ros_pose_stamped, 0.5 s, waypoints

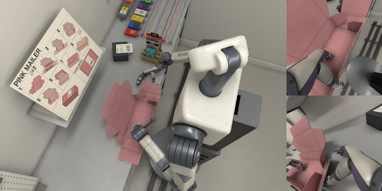R 352 -237 823, -12 89 -43, 99 5 -16, 96, tips 15 -12 123, 21 106 124, 4 106 125, -13 107 122, -29 105 102. L 263 60 799, -40 -2 -92, -78 54 33, 94, tips 16 7 124, 21 -102 125, 4 -102 125, -12 -103 122, -27 -101 104. Base. Camera 163 412 2122, 13 -40 -91, -94 -33 1
right_pose: {position: {x: 0.3518, y: -0.2366, z: 0.8230}, orientation: {x: -0.613, y: -0.584, z: -0.313, w: 0.430}}
right_gripper: {position: 0.0960}
right_thumb: {thumb_x: 0.0148, thumb_y: -0.0115, thumb_z: 0.1231}
right_index: {index_x: 0.0215, index_y: 0.1062, index_z: 0.1240}
right_middle: {middle_x: 0.0043, middle_y: 0.1063, middle_z: 0.1249}
right_ring: {ring_x: -0.0128, ring_y: 0.1071, ring_z: 0.1219}
right_little: {little_x: -0.0285, little_y: 0.1045, little_z: 0.1021}
left_pose: {position: {x: 0.2632, y: 0.0596, z: 0.7986}, orientation: {x: 0.473, y: -0.857, z: -0.092, w: 0.183}}
left_gripper: {position: 0.0944}
left_thumb: {thumb_x: 0.0157, thumb_y: 0.0071, thumb_z: 0.1235}
left_index: {index_x: 0.0209, index_y: -0.1024, index_z: 0.1252}
left_middle: {middle_x: 0.0042, middle_y: -0.1023, middle_z: 0.1250}
left_ring: {ring_x: -0.0124, ring_y: -0.1034, ring_z: 0.1215}
left_little: {little_x: -0.0273, little_y: -0.1007, little_z: 0.1042}
base: {forward: 0.0000, left: 0.0000, turn_left: 0.000}

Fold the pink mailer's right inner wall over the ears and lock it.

right_pose: {position: {x: 0.3804, y: -0.1896, z: 0.8318}, orientation: {x: -0.583, y: -0.598, z: -0.150, w: 0.529}}
right_thumb: {thumb_x: 0.0168, thumb_y: -0.0115, thumb_z: 0.1231}
right_index: {index_x: 0.0212, index_y: 0.1059, index_z: 0.1238}
right_middle: {middle_x: 0.0045, middle_y: 0.1058, middle_z: 0.1255}
right_ring: {ring_x: -0.0129, ring_y: 0.1073, ring_z: 0.1219}
left_pose: {position: {x: 0.2586, y: 0.0602, z: 0.7922}, orientation: {x: 0.468, y: -0.855, z: -0.103, w: 0.199}}
left_gripper: {position: 0.0920}
left_thumb: {thumb_x: 0.0132, thumb_y: 0.0037, thumb_z: 0.1245}
left_index: {index_x: 0.0210, index_y: -0.1025, index_z: 0.1252}
left_middle: {middle_x: 0.0043, middle_y: -0.1025, middle_z: 0.1249}
left_ring: {ring_x: -0.0120, ring_y: -0.0977, ring_z: 0.1232}
left_little: {little_x: -0.0275, little_y: -0.1022, little_z: 0.1034}
